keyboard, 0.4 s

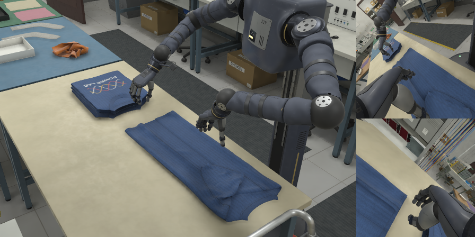R -152 860 1504, -7 100 -7, -76 -10 -65, 30, tips 15 24 124, 21 69 126, 4 70 125, -12 70 122, -28 71 109. L 136 820 1174, 2 100 -6, 39 -7 -92, 96, tips 15 12 123, 21 -106 124, 4 -106 125, -13 -107 121, -28 -104 102. Base. Camera 1783, 0 54 84, 100 0 0

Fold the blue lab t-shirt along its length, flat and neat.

R> a1 s13 q2 x1 L> d6 s6 q1 B 0 0 -0.2
